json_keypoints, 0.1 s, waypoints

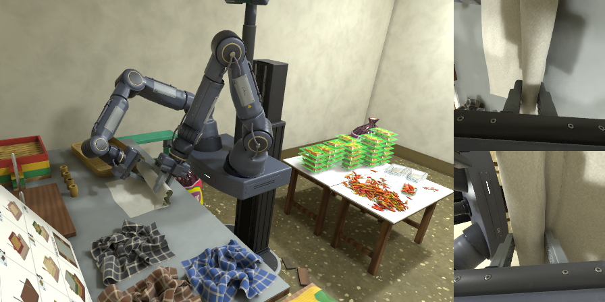R 404 -33 818, -79 3 -61, 61 -3 -79, 45. L 413 99 815, 51 -2 -86, -86 5 -51, 21. Base. Camera 836 997 1390, -57 -72 -39, -80 59 7
{"right": {"points": [498.9, -37.2, 891.1, 384.2, -32.1, 843.4, 423.9, -34.0, 791.9]}, "left": {"points": [352.2, 100.9, 918.9, 395.1, 99.5, 804.9, 430.7, 97.7, 825.9]}, "base": [0.0, 0.0, 0.000]}

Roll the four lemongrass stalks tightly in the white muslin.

{"right": {"points": [498.8, -37.5, 891.5, 386.0, -32.3, 841.3, 422.2, -33.7, 794.5]}, "left": {"points": [353.2, 100.6, 917.3, 396.5, 99.2, 804.0, 428.3, 97.8, 822.0]}, "base": [0.3, 0.3, 0.000]}
